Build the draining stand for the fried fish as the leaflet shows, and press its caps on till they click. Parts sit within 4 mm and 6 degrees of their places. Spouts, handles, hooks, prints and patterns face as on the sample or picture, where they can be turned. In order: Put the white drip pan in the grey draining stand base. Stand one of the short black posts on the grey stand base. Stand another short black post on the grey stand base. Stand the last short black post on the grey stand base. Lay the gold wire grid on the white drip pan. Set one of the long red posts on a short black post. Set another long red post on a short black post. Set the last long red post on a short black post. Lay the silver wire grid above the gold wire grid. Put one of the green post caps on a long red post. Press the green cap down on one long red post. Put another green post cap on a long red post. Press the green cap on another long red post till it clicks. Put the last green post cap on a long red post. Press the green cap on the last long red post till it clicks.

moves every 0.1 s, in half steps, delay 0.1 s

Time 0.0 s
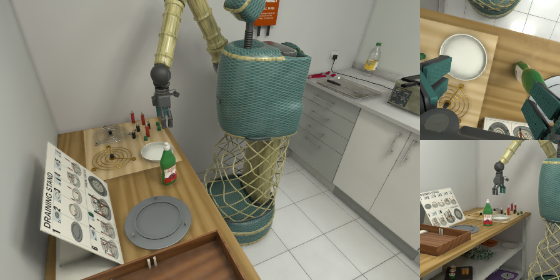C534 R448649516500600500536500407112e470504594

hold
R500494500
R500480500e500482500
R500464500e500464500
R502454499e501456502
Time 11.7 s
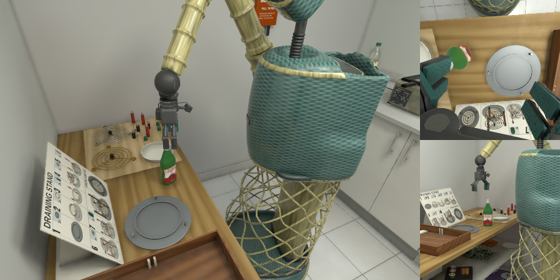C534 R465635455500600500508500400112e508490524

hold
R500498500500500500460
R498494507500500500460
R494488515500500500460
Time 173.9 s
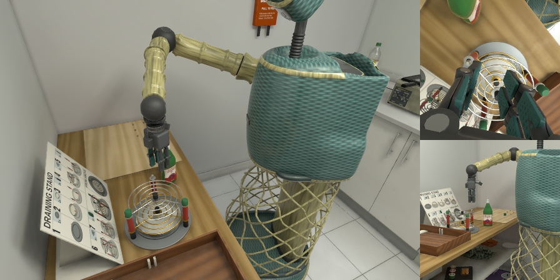C534 R452652443500600499579499439038e447565560

R435504582e511510577
R436510581e513512573
R437514583e514514572
R440520586e516518571
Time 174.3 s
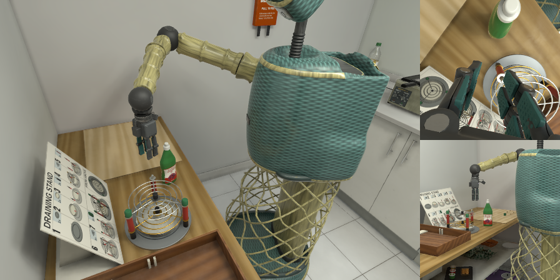C534 R437653461500600499579499439038e449567577

R443524586e518518569
R447528586e518522567
R451532588e520524565
R454536588e521524564
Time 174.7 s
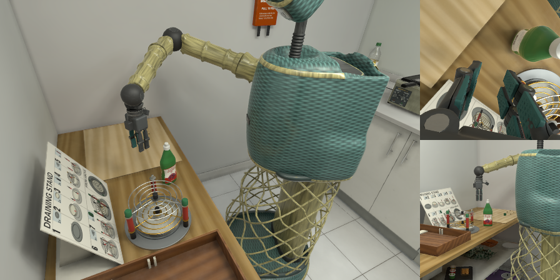C534 R425658480500600499579499439038e453572593

R456536591e524526565
R462538592e525524559
R468538590e526522558
R472538592e529522558
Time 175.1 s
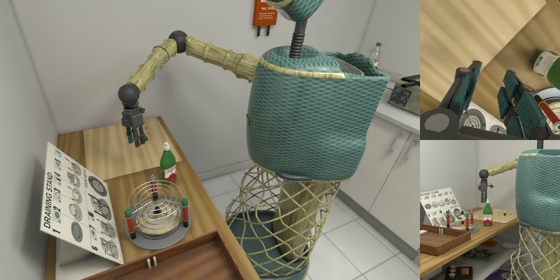C534 R415666500500600499579499439038e458578608

R479538594e533524560
R485538596e536524561
R489538598e540524563
R494538598e543518560
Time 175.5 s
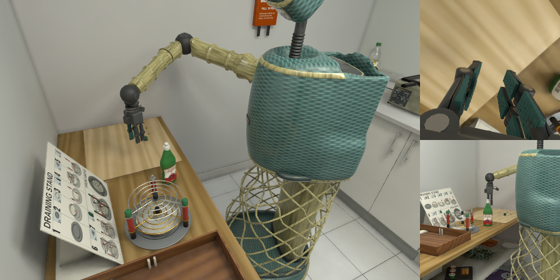C534 R410674521500600499579499439038e466583621

R498536597e545520559
R501532600e546522558
R502532599e546520553
R501530590e542518546
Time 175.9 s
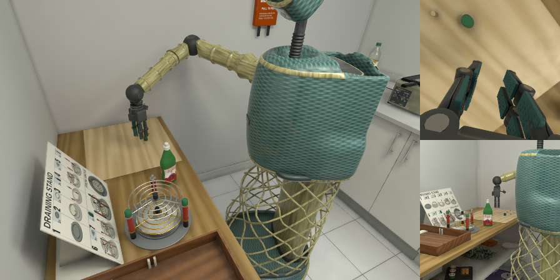C534 R409682543500600499579499439038e476587635

R497526578e539512538
R494522565e527512525
R492514549e519510518
R494508532e509506508
